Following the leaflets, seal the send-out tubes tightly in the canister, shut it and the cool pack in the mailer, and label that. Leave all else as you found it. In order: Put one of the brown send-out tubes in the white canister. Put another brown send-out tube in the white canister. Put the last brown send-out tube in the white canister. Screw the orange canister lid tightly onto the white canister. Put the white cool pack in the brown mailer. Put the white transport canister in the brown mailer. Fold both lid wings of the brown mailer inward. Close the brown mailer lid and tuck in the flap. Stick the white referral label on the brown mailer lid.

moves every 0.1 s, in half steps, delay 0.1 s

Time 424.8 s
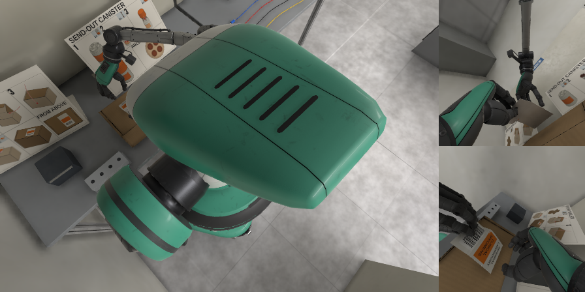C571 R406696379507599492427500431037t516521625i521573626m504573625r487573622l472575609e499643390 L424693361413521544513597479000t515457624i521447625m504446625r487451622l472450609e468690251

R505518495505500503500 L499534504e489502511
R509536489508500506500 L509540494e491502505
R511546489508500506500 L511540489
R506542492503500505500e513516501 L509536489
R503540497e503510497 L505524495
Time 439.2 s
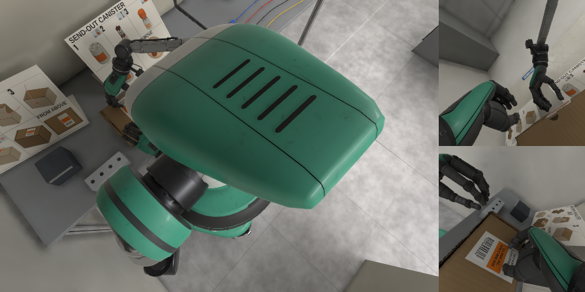C571 R411706373503600497427500431039t515522625i521571626m504581628r487571622l472573609e509648393 L419697337418524552517597483014t515468624i521439626m504439625r487438621l472436609e460684225

R512528491m500492498 L441474450
R501518498 L455480463
R502508499 L471490477
R506494498
R517486487
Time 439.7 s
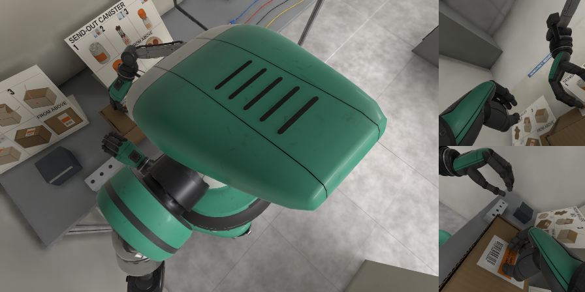C571 R413708370503600497427500431033t515523625i521571626m504571625r487571622l472573609e510650393 L408692327418524552517597483014t515468624i521439626m504439625r487438621l472436609e454678217

R533486468
R539502460 L502500499
R528518472
R511524487e506504500
R501518498
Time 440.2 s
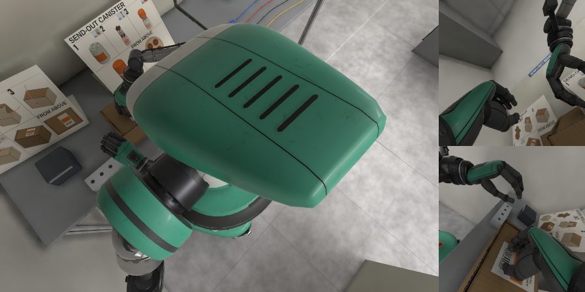C571 R420708364503600497427500431032t515523625i521571626m504570625r487571622l472573609e516651395 L408692327417523551517597483014t515468624i521439626m504439625r487438621l472436609e454679217

R502516499
hold
Rm500502501
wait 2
Rm500503501
hold
L497500503
Rm500503502
Rt500501500
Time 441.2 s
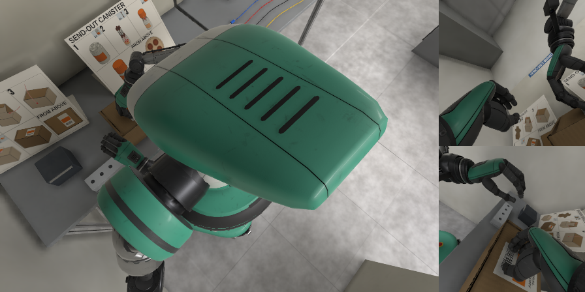C571 R420708364503600497427500431032t515523624i521571626m504569624r487571622l472573609e516650396 L408692327417523551517597483014t515468624i521439626m504439625r487438621l472436609e454679217

Rm500504502 L498502501
hold
hold
R502492501 L498500501
R502470501t500502499m500505502
R505446505t500501500
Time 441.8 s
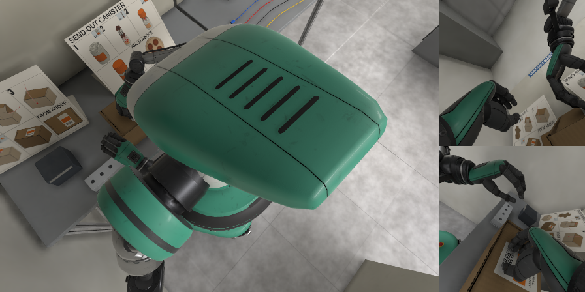C571 R420706364503600497427500431033t515524624i521571626m504573626r487571622l472573609e516649396 L408693327417524551517597483014t515468624i521439626m504439625r487438621l472436609e454679217

R514434513t500499500m500498499
R533438530m500497499
R552448548m500497499
R565460563
R570468568e571474524
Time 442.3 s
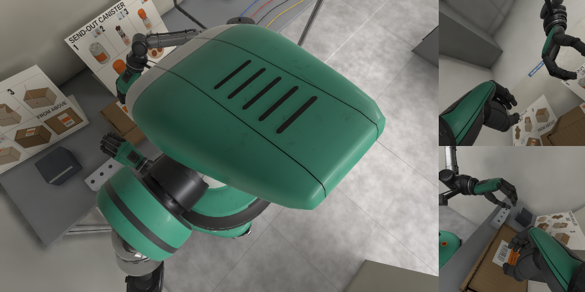C571 R429692373502600497427500431033t515523624i521571626m504571625r487571622l472573609e526644402 L408693327417524551517597483014t515468624i521439626m504439625r487438621l472436609e454679217

R568472567
R562472560
R547480545
R531488529
R514494513
